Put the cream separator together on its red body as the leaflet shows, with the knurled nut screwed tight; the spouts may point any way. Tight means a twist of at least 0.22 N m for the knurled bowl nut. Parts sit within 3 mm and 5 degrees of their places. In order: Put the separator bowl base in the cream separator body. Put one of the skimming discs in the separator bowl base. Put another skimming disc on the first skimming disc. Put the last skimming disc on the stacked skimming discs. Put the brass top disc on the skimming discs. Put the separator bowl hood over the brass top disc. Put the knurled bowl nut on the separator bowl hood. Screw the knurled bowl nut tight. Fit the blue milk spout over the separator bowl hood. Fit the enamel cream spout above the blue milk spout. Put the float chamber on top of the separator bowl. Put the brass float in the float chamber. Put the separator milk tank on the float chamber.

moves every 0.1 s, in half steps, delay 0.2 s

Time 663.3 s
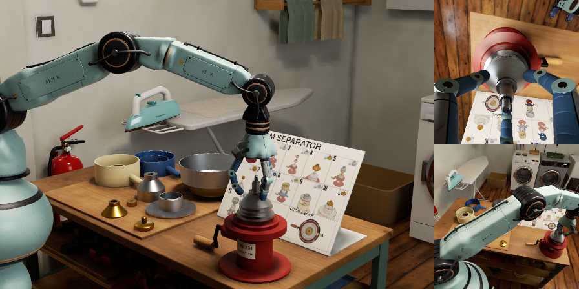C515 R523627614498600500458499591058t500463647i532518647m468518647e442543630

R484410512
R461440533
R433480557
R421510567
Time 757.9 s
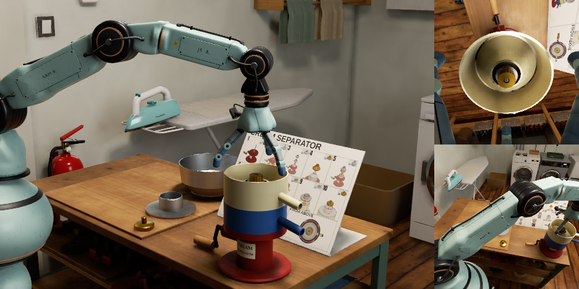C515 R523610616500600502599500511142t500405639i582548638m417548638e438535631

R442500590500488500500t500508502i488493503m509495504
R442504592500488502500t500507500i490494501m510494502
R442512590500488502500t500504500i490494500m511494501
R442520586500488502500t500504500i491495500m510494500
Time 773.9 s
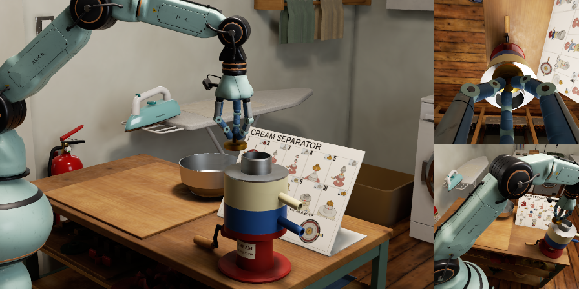C515 R512592622500600500595500532011t500490647i513508647m487508646e427520636

R527514480
R511510494
hold
hold
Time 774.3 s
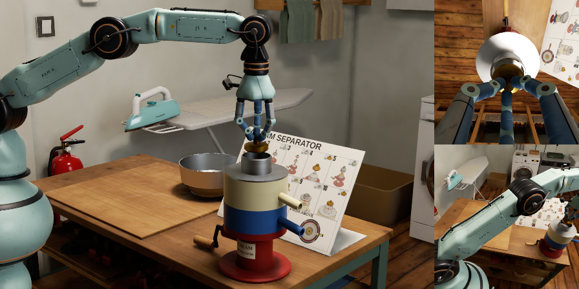C515 R523592614500600500595500532011t500490647i513508647m487508646e438535630

R502500500
hold
hold
R498512502
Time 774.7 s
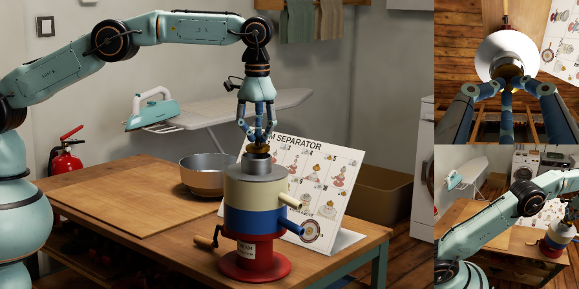C515 R523592614500600500595500532011t500490647i513508647m487508646e438536630

R498526502502500502500
R500538502
R500546500
R500542500
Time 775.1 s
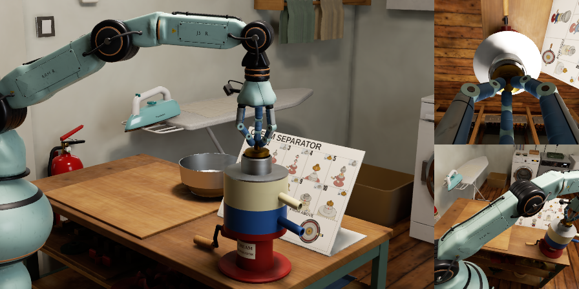C515 R523596614499600501595500532011t500490647i513508647m487508646e438536630

R500532500
R500516500
R500504500
hold
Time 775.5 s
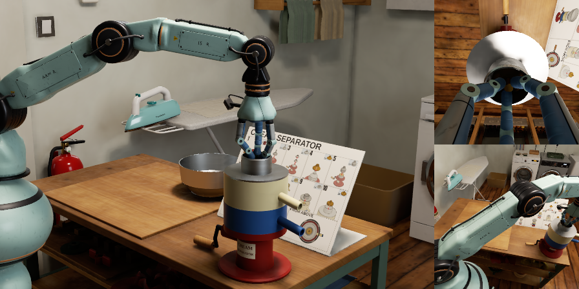C515 R523604614499600501595501532011t500490647i513508647m487508646e439537630

hold
Rt500502499i497498499m503499499
Rt500501500i499500500m501500500
Rt500498500i502501500m498501500
Rt500496500i504502500m496502500
Rt500495499
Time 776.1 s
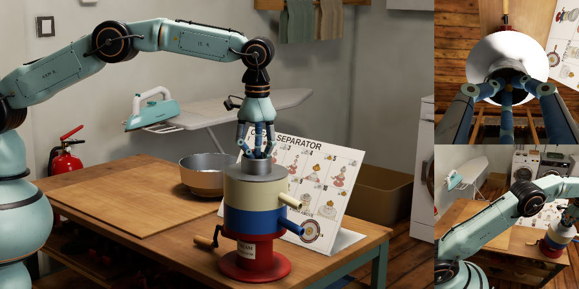C515 R523604614499600501595500532012t500489647i514508647m487508647e438537630

Ri503502500
Rt500498500i503502500m497502500
R500502500i503502500m496502500
Ri504502500
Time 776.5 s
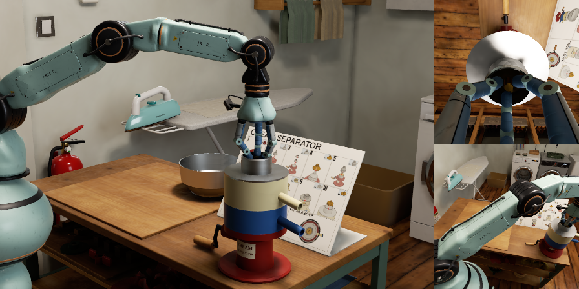C515 R523604614499600501595500532018t500484646i516509646m485509646e438537630

Ri504502501
R500494500i504502501m496502501
R500482500i505502502m495502502
R500476500t500499500i502501501m498500501
R500476500t500498500i497498500m503498500
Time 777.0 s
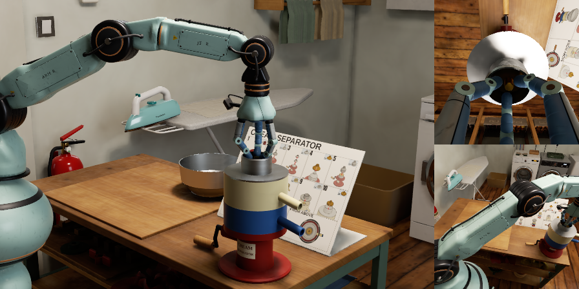C515 R523603614499600501595500532023t500484647i519511646m482511646e438536630

R500484500m504498500
hold
Ri498499500
hold
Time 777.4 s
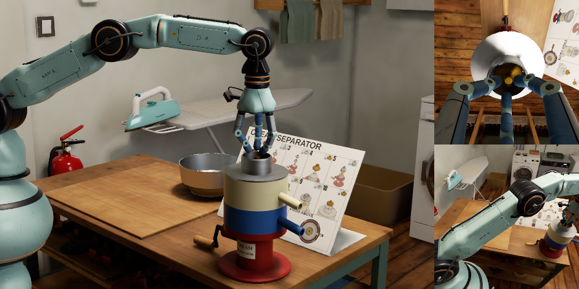C515 R523599614499600501595500532022t500482647i517510647m483510647e438536630

hold
R493492519500498498500t500489500i509505500m491505500
R482486540501498496500
R470494566503496494500
R461506587503492492500
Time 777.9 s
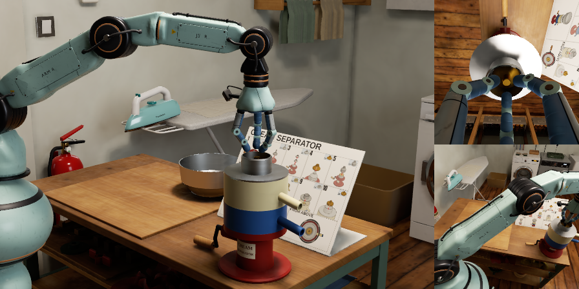C515 R522598617500600501594499533030t500477647i519511647m480511647e437534631

R457518595505492491500
R457526595505492491500
R458530593505492493500
R458532593507492493500
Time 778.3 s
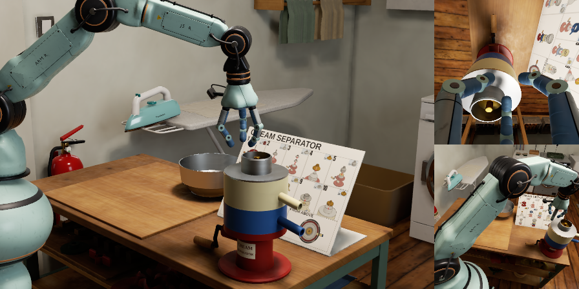C515 R514600636506600504593492537042t500471647i525514647m475514647e427519640

R458534593507492493500
R460536591505492493500
R460536593505492493500
R458536593507492493500
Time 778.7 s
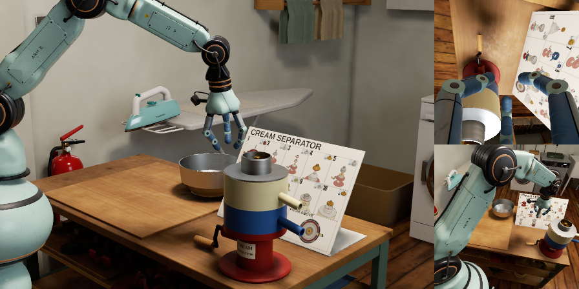C515 R505608656512599508589486542042t500471647i525515647m475514647e419512648

R458536591507492493500
R458536591505492491500
R460536591505492491500
R458536593505492493500
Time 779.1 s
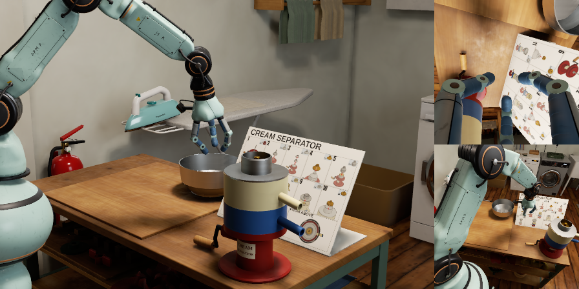C515 R496616677517598513586479547042t500471647i525515647m475514647e413509656

R458536591505492493500
R460536591505492491500
R458536591505492491500
R458538591505492493500
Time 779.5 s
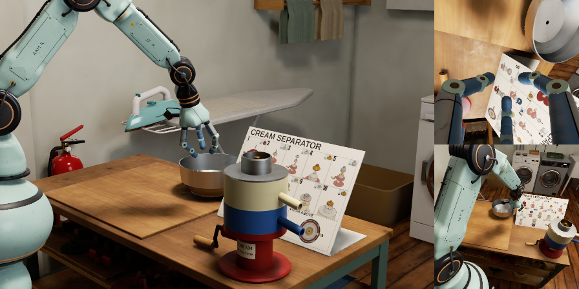C515 R487624697523596517581471551042t500471647i525515647m475514647e410508664

R460536591505492491500
R458536591505492491500
R461536583505494493500
R467534572505494493500
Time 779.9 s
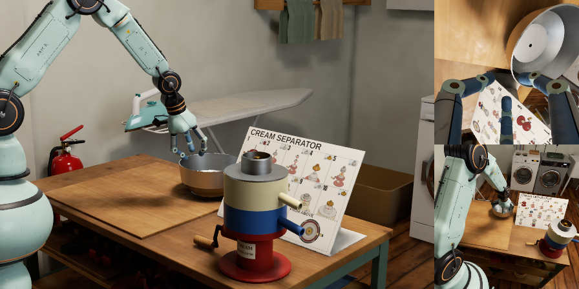C515 R478632718529593521576464555042t500471647i525515647m475514647e409511673

R478528549
R488522526502498498500
R495514509
hold
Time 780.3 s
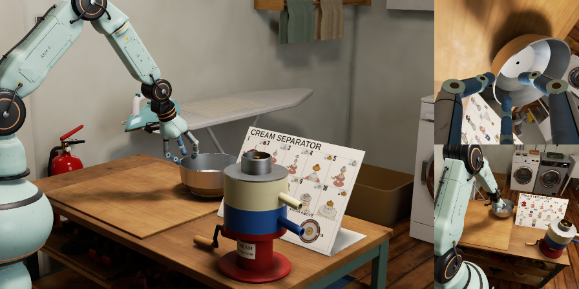C515 R473639731532592524572460556042t500471647i525515647m475514647e408515682

hold
hold
R504522499
R507548497
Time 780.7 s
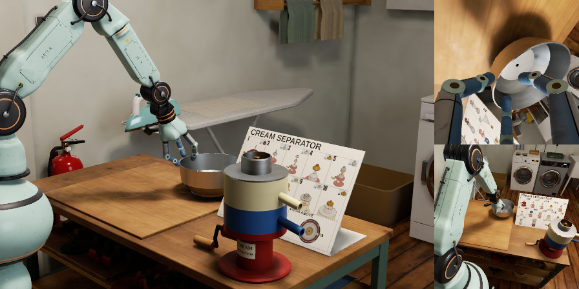C515 R472641732532591525572460556042t500471647i525515647m475514647e409516683

R508566501
R507570505
R505558505
R504538503
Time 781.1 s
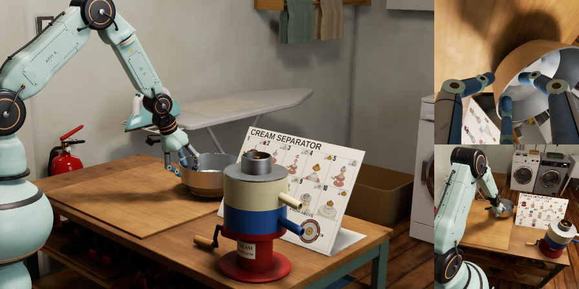C515 R474651732532592525572460556042t500471647i525515647m475514647e413521686

R502520500
hold
hold
hold
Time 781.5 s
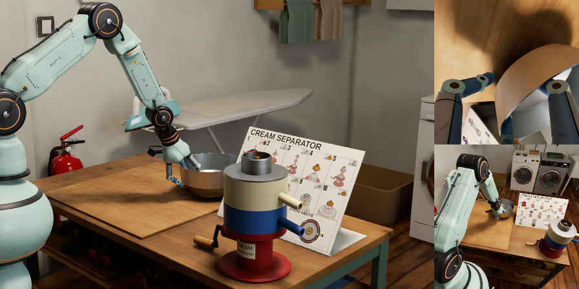C515 R474659732532592525572460556042t500471647i525515647m475515647e417528689

Rt500505500i496497500m504497500
hold
Rt500505500i496497500m505497500
Rt500505500i496497500m505497500
Rt500505500i496497500m505497500
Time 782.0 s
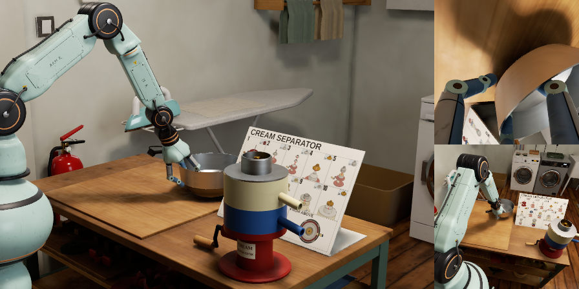C515 R474659732532592525572460556035t500475647i522513647m478513647e417528689

Rt500505500i496497500m505496500
Rt500505500i495497500m505496500
Rt500505500i495497500m505496500
Rt500505500i495497500m505496500
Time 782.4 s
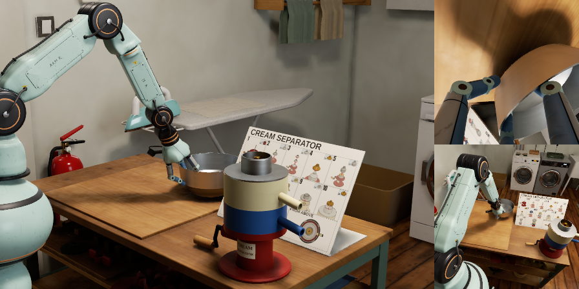C515 R474659732532592525572460556023t500481647i518511647m483510647e417528689

Rt500505500i495497500m505496500
Rt500501500i495496500m505496500
Ri495496499m506496499
R500500502i495496499m506496499
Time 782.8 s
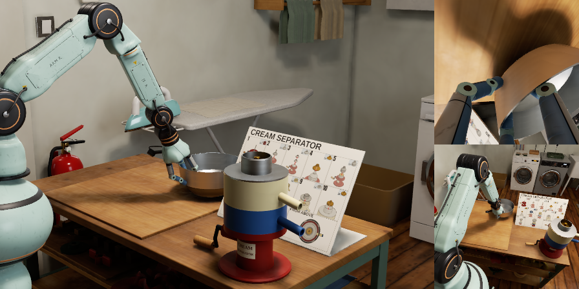C515 R474659732532592525572460556012t500486647i512508647m489507648e417528689

Ri495496499m506496499
Ri496497500
Ri496497500
Rt500509496i491494494m510494493
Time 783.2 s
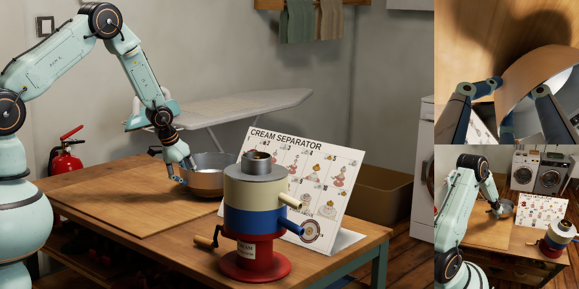C515 R474659732532592525572460556005t500484647i508505647m494504648e417528689

Rt500517491i481489486m520488485
Rt500523487i475486478m527485477
Ri476488480
hold
Rm525487479
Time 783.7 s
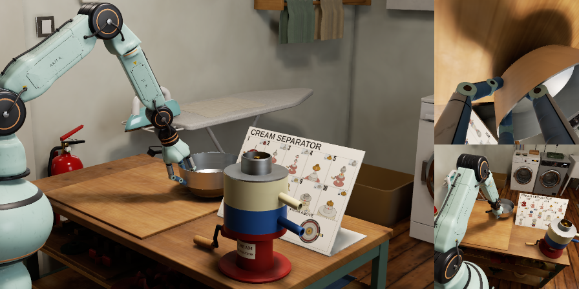C515 R474659732531592525572460556000t500487646i506501645m496501646e417528689

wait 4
R499496504
hold
hold
R500492502
R500486502
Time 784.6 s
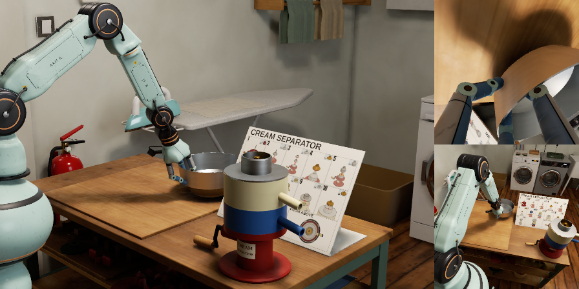C515 R474659732531592525572461557000t500487646i506501645m496501646e417528689

R499470504
R499450504
R499418504
R500396502
